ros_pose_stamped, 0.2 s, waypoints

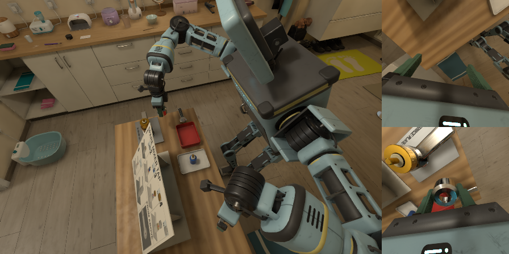R 507 -199 141, 0 -1 -100, -30 -95 1, 55. L 382 371 239, 0 0 -100, -78 -63 0, 110. Base. Camera 515 457 825, -15 -59 -80, -96 28 -3
right_pose: {position: {x: 0.5067, y: -0.1992, z: 0.1410}, orientation: {x: 0.988, y: -0.154, z: 0.001, w: 0.003}}
right_gripper: {position: 0.0547}
left_pose: {position: {x: 0.3824, y: 0.3711, z: 0.2392}, orientation: {x: 0.902, y: -0.431, z: -0.001, w: 0.001}}
left_gripper: {position: 0.1100}
base: {forward: 0.0000, left: 0.0000, turn_left: 0.000}

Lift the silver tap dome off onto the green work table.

right_pose: {position: {x: 0.4856, y: -0.2077, z: 0.0920}, orientation: {x: 0.976, y: -0.218, z: 0.001, w: 0.003}}
right_gripper: {position: 0.0439}
left_pose: {position: {x: 0.3825, y: 0.3712, z: 0.2388}, orientation: {x: 0.903, y: -0.431, z: -0.001, w: 0.001}}
